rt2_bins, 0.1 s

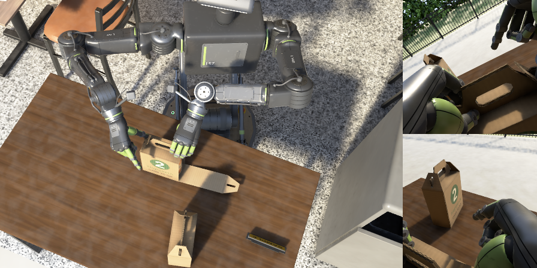R 463 -302 203, 21 61 -76, 97 -21 10, 73, tips 13 -13 122, 16 106 124, 6 43 74, -10 40 66, -21 39 59. L 452 -195 181, 24 -28 -93, -89 32 -33, 0, tips 15 -44 122, 21 -57 124, 4 -57 125, -12 -58 121, -27 -57 109. Base. Camera 1039 -216 1511, -43 8 -90, 7 100 5

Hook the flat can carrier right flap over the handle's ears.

0 128 128 128 128 128 128 66 129 128 128 128 128 128 128 128 128 128 128 128 128 128 128 128 128 128 128 128 128 255 128 128 128 128 128 128 128 128 128 128 128 128 128 128 128 128 128 128
